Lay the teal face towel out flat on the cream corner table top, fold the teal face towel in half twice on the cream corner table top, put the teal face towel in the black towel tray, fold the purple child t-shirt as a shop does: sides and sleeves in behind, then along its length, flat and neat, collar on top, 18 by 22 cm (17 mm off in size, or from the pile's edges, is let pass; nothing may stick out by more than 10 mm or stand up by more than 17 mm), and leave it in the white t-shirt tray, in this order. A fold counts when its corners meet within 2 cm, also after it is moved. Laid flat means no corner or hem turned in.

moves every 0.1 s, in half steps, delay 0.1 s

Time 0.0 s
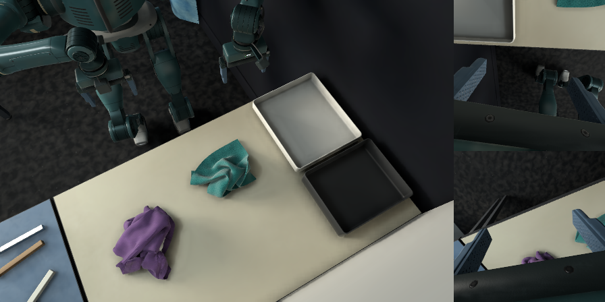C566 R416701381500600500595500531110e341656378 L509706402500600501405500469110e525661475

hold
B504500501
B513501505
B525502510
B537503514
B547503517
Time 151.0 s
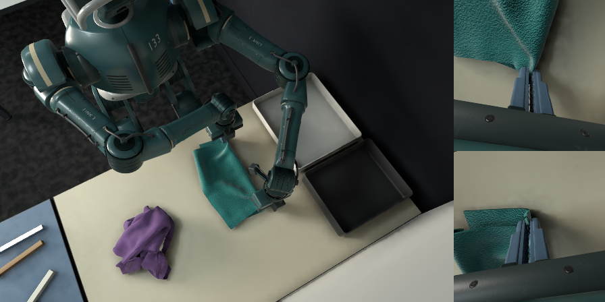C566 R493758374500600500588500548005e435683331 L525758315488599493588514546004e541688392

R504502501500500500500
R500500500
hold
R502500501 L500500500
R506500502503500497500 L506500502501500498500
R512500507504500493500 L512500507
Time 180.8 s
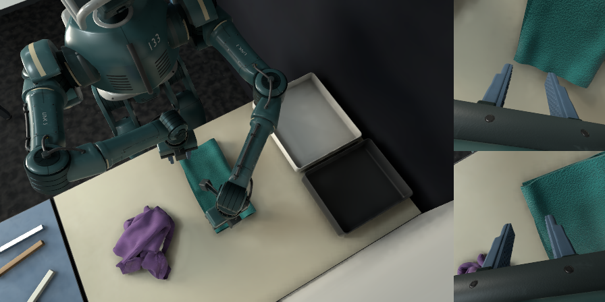C566 R458743350494600498596506529042e404662312 L493746301487599495581513557045e524683374

R508490452505532494500 L518494510506478505500
R511490452505532494500 L519496508505476504500
R514492455507532495500 L521498509505476504500
R516496456507532495497 L518498510505476504500
R519498456505532497500 L518500510507474504500
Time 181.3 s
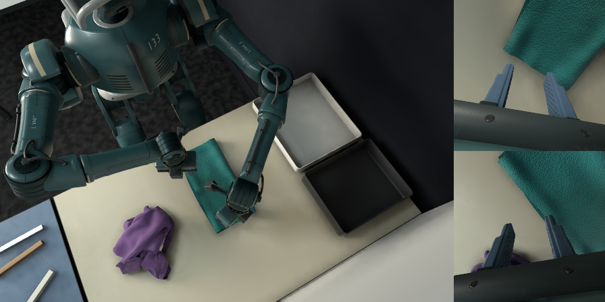C566 R461741337500600505600500499041e394662309 L498744304484599496566513574042e528683377

R520498457507532498500 L517500511507472504500
R520500460507532498500 L518500510507470504500
R522502461507532501500 L518500510507470504497
R523504459507532501500 L518502510509470505500
R523504462507532501500 L520502511509468505500
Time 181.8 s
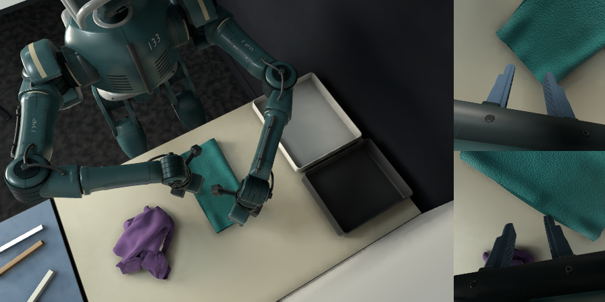C566 R467741325504599511595500468039e392666308 L503744307482598499543509590039e531683380

R522504464507530501500 L520502511509468505500e509496508
R522504467507528501500 L518504510510468503500
R522504467506528502500 L516504508509468502500
R522506467506528502497 L514504509509468502500
R522506467506528502497 L514504509510470503500
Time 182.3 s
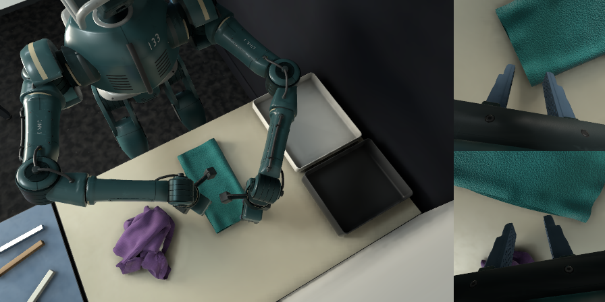C566 R473742315506598517582504443039e396669308 L508745309479598501513502599039e533683382

R521508468507526504500 L514504509512470502497
R521508468507524504500 L513504506512468502500
R524508468505526504500 L512506505512468502500
R525510469505524504500 L509508505510470500500
R527514470506522505500 L508508506510470500500e501496498
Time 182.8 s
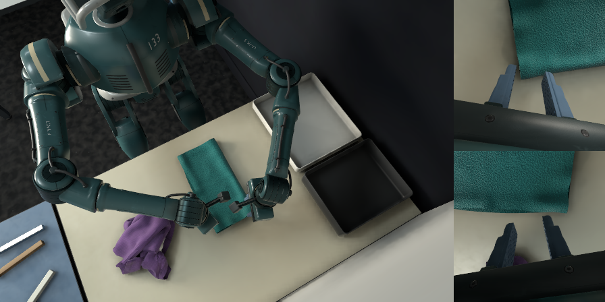C566 R479744306508597521564511424036e402673309 L512747311476597505483491598036e534685383

R530520470506522505500 L508514506513468500500
R532524474506520505497 L507516504513470500497
R529522480505516504497 L505518504510476500500
R521518487503512503500 L503514503506482499500
R511510493
